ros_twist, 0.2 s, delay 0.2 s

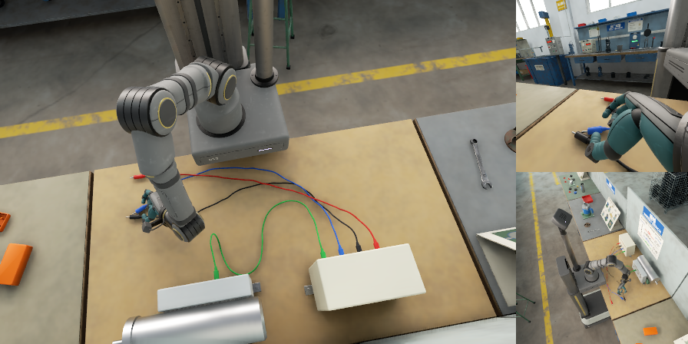R 280 -273 44, -1 -77 -64, -100 1 0, 18, tips 14 18 90, 14 60 91, 5 37 62. Base. Camera 617 35 918, -41 5 -91, 19 98 -3

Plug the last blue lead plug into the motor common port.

twist: {linear: {x: -0.039, y: -0.001, z: -0.011}, angular: {x: 0.00, y: 0.00, z: 0.65}}
gripper: {position: 0.018}
thumb: {thumb_x: 0.000, thumb_y: 0.000, thumb_z: 0.000}
index: {index_x: 0.000, index_y: 0.000, index_z: 0.000}
middle: {middle_x: 0.000, middle_y: 0.000, middle_z: 0.000}
cmd_vel: {linear: {x: 0.000, y: 0.000}, angular: {z: 0.00}}
